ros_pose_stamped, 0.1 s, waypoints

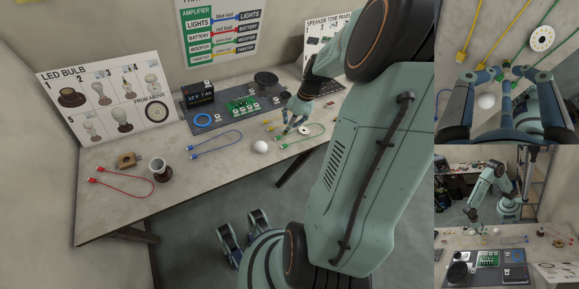R 353 -285 63, -1 0 -100, -99 -12 1, 23, tips 0 -20 147, 17 10 146, -17 10 146. Base. Head -23 56. Camera 49 182 587, 52 -22 -83, -39 -92 0
pose: {position: {x: 0.3527, y: -0.2853, z: 0.0626}, orientation: {x: 0.749, y: -0.663, z: -0.003, w: 0.003}}
gripper: {position: 0.0231}
thumb: {thumb_x: 0.0000, thumb_y: -0.0198, thumb_z: 0.1468}
index: {index_x: 0.0171, index_y: 0.0098, index_z: 0.1463}
middle: {middle_x: -0.0167, middle_y: 0.0096, middle_z: 0.1465}
base: {forward: 0.0000, left: 0.0000, turn_left: 0.000}
head: {pan: -0.401, tilt: 0.971}

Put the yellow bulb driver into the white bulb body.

pose: {position: {x: 0.3527, y: -0.2854, z: 0.0583}, orientation: {x: 0.752, y: -0.660, z: -0.004, w: -0.001}}
gripper: {position: 0.0236}
thumb: {thumb_x: 0.0000, thumb_y: -0.0197, thumb_z: 0.1467}
index: {index_x: 0.0171, index_y: 0.0100, index_z: 0.1463}
middle: {middle_x: -0.0168, middle_y: 0.0100, middle_z: 0.1466}
head: {pan: -0.385, tilt: 0.969}
